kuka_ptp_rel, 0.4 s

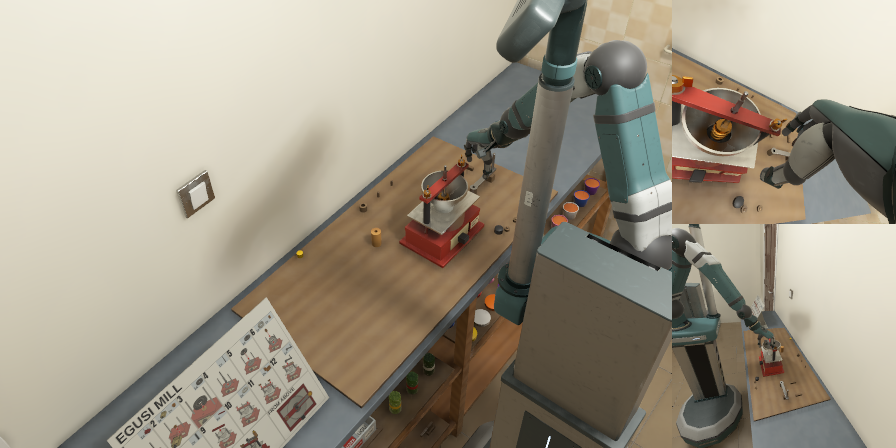R joints -66 23 121 -1 0, 257 482 244, 0 0 -100, 41 91 0, 41, tips 16 8 124, 15 85 126, 6 43 74. Torso joints 739. Base. Camera -890 -193 1378, 48 52 -71, 67 -74 -8

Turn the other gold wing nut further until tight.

PTP_REL {A1 -0.60, A2 -0.52, A3 1.11, A4 -0.61, A5 0.08}
GRIP(40.4)
